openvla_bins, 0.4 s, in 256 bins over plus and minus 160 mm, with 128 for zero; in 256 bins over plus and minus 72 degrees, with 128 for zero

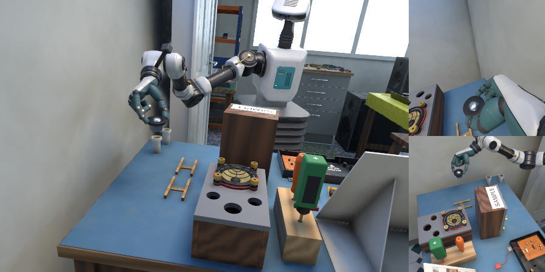R -139 -53 777, 46 86 -21, -70 21 -68, 31, tips 16 15 124, 14 77 125, 6 45 63, -10 43 55, -22 42 51. Base. Camera 456, 7 -93 -36

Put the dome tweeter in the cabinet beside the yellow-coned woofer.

126 131 127 128 128 128 42 128 128 128 128 128 128 128 128 128 128 128 128 128 128 128 156 83 147
